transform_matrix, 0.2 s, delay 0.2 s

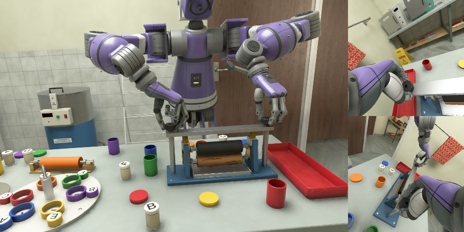R 532 -151 973, 0 0 -100, 1 100 0, 25, tips 15 26 124, 24 66 125, 5 67 125, -10 42 56. L 533 144 973, 0 -2 -100, -91 -42 1, 24, tips 15 -27 124, 24 -67 125, 6 -66 125, -10 -43 55. Base. Camera 1190 -167 1190, -96 4 -28, 6 100 -5
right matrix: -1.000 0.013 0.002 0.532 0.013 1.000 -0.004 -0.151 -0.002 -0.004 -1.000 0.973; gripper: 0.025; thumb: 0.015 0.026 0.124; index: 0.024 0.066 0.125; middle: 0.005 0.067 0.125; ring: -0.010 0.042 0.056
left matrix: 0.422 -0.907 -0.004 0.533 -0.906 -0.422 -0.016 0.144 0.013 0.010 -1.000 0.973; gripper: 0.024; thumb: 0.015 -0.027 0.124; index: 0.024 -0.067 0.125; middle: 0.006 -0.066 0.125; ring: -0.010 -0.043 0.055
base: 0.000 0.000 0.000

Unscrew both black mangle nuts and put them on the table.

right matrix: -0.663 -0.749 0.009 0.533 -0.749 0.663 -0.003 -0.151 -0.004 -0.008 -1.000 0.974; gripper: 0.010; thumb: 0.014 0.043 0.120; index: 0.022 0.058 0.123; middle: 0.005 0.057 0.122
left matrix: 0.958 -0.286 0.011 0.534 -0.286 -0.958 -0.002 0.142 0.011 -0.001 -1.000 0.974; gripper: 0.010; thumb: 0.020 -0.045 0.119; index: 0.023 -0.058 0.123; middle: 0.006 -0.060 0.122
